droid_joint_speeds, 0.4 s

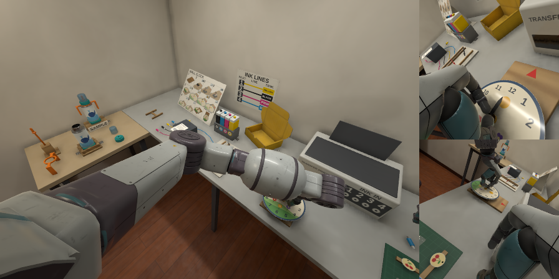R joints 95 65 -102 63 136 -75 -93, 654 -558 137, -11 4 -99, 18 98 2, 27, tips 22 25 153, 22 90 155, 9 54 93. L joints 80 9 -94 91 39 -107 127, 624 -113 48, -6 1 -100, -70 -72 3, 0, tips 24 -45 133, 27 -70 136, 9 -56 79. Torso joints 533. Base. Camera 150 33 718, 69 29 -66, 39 -92 0

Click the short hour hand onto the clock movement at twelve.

[0.00, 0.00, 0.00, 0.00, 0.00, 0.00, 0.00, 0.77, 0.000, 0.000, 0.000, 0.000, 0.000, 0.000, 0.000, 0.000, 0.000, 0.00, 0.00, 0.00, 0.00, 0.00, 0.00, 0.00, 1.00, 0.000, 0.000, 0.000, 0.000, 0.000, 0.000, 0.000, 0.000, 0.000, 0.000, 0.000, 0.000, 0.000]
